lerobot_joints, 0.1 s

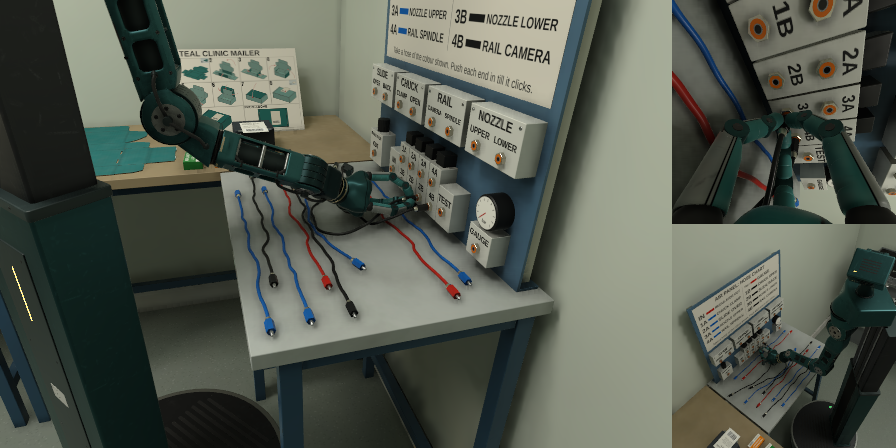R joints 45 2 68 57 -34 -15, 468 -313 50, 71 -69 -16, -41 -59 70, 6, tips 0 -10 153, 9 5 152, -12 7 152. Torso joints 812. Base. Camera -360 -697 444, 73 50 -46, 57 -82 2
{"j1.pos": 45.1, "j2.pos": 1.6, "j3.pos": 68.3, "j4.pos": 57.1, "j5.pos": -33.8, "j6.pos": -15.2, "grip.pos": 4, "thumb_x.pos": 0.0, "thumb_y.pos": -9.7, "thumb_z.pos": 152.5, "index_x.pos": 9.2, "index_y.pos": 5.3, "index_z.pos": 151.7, "middle_x.pos": -11.7, "middle_y.pos": 6.8, "middle_z.pos": 152.0, "t1.pos": 812.3, "forward.pos": 0.0, "left.pos": 0.0, "turn_left.pos": 0.0}

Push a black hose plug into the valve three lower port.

{"j1.pos": 44.8, "j2.pos": 5.3, "j3.pos": 63.7, "j4.pos": 58.1, "j5.pos": -33.1, "j6.pos": -16.2, "grip.pos": 28, "thumb_x.pos": 0.0, "thumb_y.pos": 24.2, "thumb_z.pos": 127.6, "index_x.pos": -28.7, "index_y.pos": -16.6, "index_z.pos": 115.0, "middle_x.pos": 27.2, "middle_y.pos": -15.2, "middle_z.pos": 115.1, "t1.pos": 812.1, "forward.pos": 0.1, "left.pos": 0.0, "turn_left.pos": 0.0}
